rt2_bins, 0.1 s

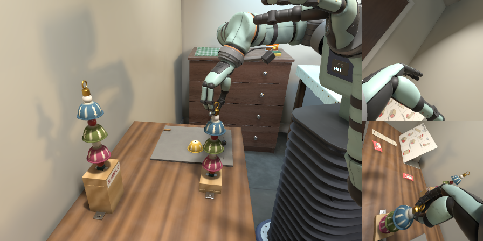R 523 72 240, -1 0 -100, 91 41 -1, 6, tips 12 30 104, 21 52 106, 5 45 104. L 546 315 475, 94 -35 1, -33 -88 -34, 81, tips 13 10 103, 18 -89 104, 3 -90 105. Base. Camera 690 601 483, -13 -88 -45, -99 16 -1

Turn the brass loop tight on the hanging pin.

0 128 129 128 128 127 91 255 128 128 128 128 128 128 128 128 128 128 128 128 128 128 128 0 128 128 128 128 128 128 128 128 128 128 128 128
